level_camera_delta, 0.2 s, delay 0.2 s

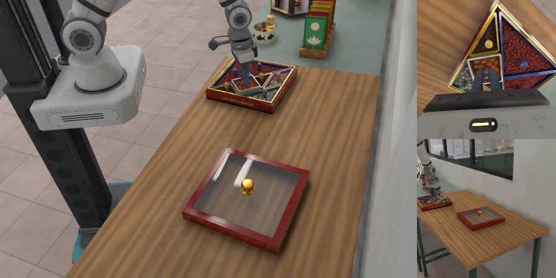R 59 672 1041, 7 100 2, -21 0 98, 14. Camera 741, -6 66 74, 100 9 0

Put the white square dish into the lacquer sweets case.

R500510500500500500486
